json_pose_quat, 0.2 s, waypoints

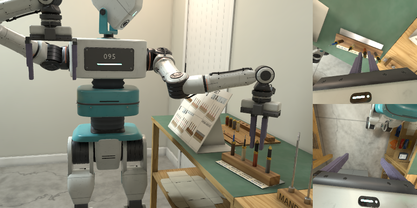R 350 -200 351, 0 0 -100, 0 100 0, 128. L 475 513 119, 0 0 -100, 69 72 0, 21. Base. Camera 1437 -66 486, -96 20 -21, 20 98 3
{"right": {"position": [0.350, -0.200, 0.351], "rotation": [0.000, 0.000, 1.000, 0.000], "gripper": 0.128}, "left": {"position": [0.475, 0.513, 0.119], "rotation": [0.002, 0.374, 0.927, 0.001], "gripper": 0.021}, "base": [0.000, 0.000, 0.000]}

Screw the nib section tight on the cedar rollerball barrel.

{"left": {"rotation": [0.001, 0.152, 0.988, 0.002]}}
